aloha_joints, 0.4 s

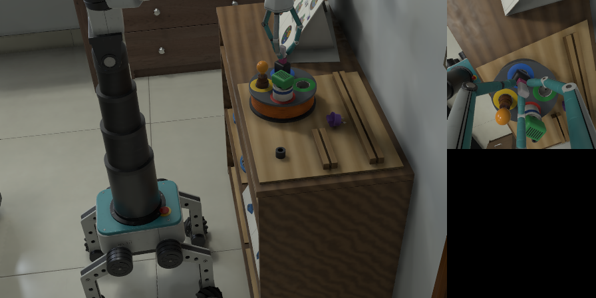R joints 103 29 -115 97 -85 71 -59, 501 -63 149, 5 -4 -100, 56 -83 6, 24, tips 0 -18 198, 16 9 199, -16 9 199. Torso joints 449. Base. Camera 113 -1674 1174, 9 76 -64, 99 -16 -5
[1.791, 0.510, -2.006, 1.691, -1.481, 1.240, -1.031, 0.14, 0.000, -0.018, 0.198, 0.016, 0.009, 0.199, -0.016, 0.009, 0.199, 0.449, 0.000, 0.000, 0.000]

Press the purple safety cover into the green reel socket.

[1.815, 0.516, -1.992, 1.700, -1.461, 1.264, -1.034, 0.21, 0.000, -0.027, 0.199, 0.023, 0.013, 0.200, -0.023, 0.013, 0.199, 0.449, 0.000, 0.000, 0.000]
